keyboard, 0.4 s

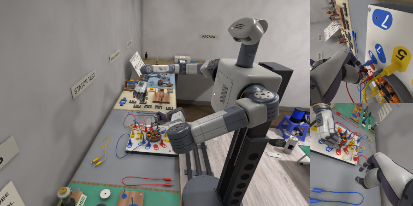R -68 588 1090, 1 100 0, -34 0 -94, 8, tips 15 30 125, 15 63 125, 6 43 74, -10 40 66, -21 39 59. L 9 678 938, -83 56 -3, -9 -17 -98, 0, tips 14 -37 124, 16 -58 125, 7 -45 63, -10 -43 56, -22 -42 51. Base. Camera 744, 2 48 88, 100 -3 0

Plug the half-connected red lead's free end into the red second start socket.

R> x1 L> a1 f1 i1 thumb -1 2 1 index -1 -1 1 middle 0 0 1 ring 0 0 1
